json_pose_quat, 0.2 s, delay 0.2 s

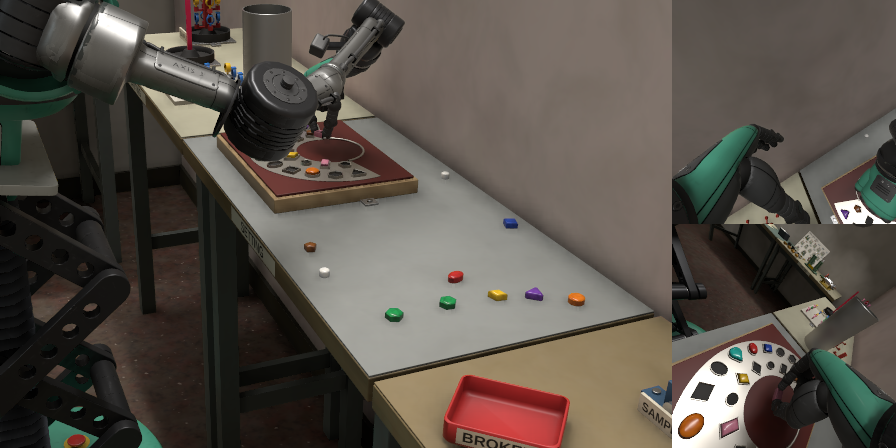R 513 25 73, -1 2 -100, -33 94 2, 6, tips 15 31 125, 16 60 126, 6 44 69, -10 41 61, -21 40 55. L 587 119 371, 0 0 -100, -100 0 0, 96, tips 15 12 123, 21 -106 124, 4 -106 125, -12 -107 122, -28 -104 102. Base. Camera -35 -1288 563, 37 83 -42, 92 -39 3
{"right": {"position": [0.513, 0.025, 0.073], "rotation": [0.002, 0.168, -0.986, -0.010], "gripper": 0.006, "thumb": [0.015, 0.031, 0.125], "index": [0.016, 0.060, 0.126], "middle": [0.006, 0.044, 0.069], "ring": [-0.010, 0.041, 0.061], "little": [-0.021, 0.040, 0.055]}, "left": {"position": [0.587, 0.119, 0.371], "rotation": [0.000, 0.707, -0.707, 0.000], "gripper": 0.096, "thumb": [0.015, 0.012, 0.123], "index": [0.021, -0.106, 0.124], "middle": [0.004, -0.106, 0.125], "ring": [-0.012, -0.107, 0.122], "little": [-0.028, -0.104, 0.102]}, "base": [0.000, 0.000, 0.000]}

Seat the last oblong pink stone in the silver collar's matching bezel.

{"right": {"position": [0.495, 0.093, 0.060], "rotation": [-0.001, 0.228, -0.974, -0.011], "gripper": 0.000, "thumb": [0.016, 0.037, 0.123], "index": [0.017, 0.053, 0.124], "middle": [0.006, 0.043, 0.069]}}
